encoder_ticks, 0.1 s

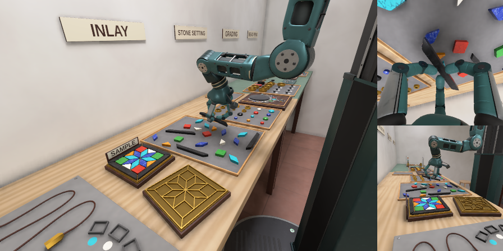R joints 26 -1 96 -26 -112 -38, 327 -173 55, 23 -15 -96, 96 19 20, 16, tips 0 -15 135, 17 10 136, -13 8 136. Torso joints 811. Base. Camera 225 534 352, 27 -87 -41, -96 -27 -5
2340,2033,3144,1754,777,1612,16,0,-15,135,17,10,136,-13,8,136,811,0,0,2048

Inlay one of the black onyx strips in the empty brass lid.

2272,2021,3193,1818,769,1703,2,0,-12,133,10,6,133,-9,6,133,811,0,0,2048
